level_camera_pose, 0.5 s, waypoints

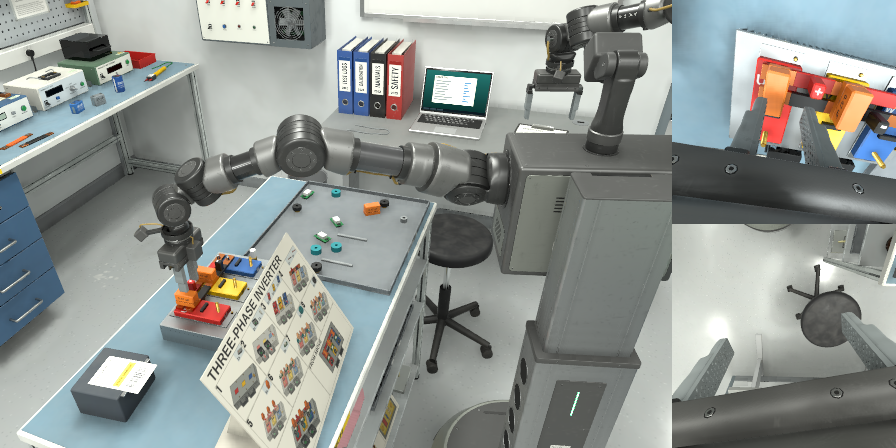R 577 581 1403, 0 100 0, -99 0 10, 110. L -368 791 967, 0 100 0, 30 1 95, 35. Base. Camera 928, -2 55 83, 100 3 0
R644645601500600500401500510110 L408698492500600500530501595035 B500500500

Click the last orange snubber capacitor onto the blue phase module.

L440697526500600499530501595038
